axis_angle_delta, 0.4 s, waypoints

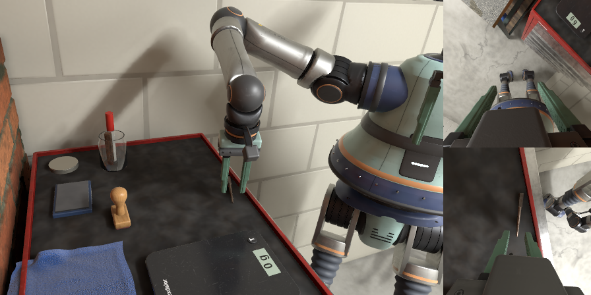R 346 -374 39, -12 -6 -99, -46 89 0, 30. L 347 -19 240, 0 0 -100, 0 -100 0, 80. Camera 955 -184 473, -83 -30 -47, -38 92 7

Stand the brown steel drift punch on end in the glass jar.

right position: -0.1 0.0 -2.9; rotation: -0.05 -0.47 0.88 0.1
left position: 0.0 0.0 0.0
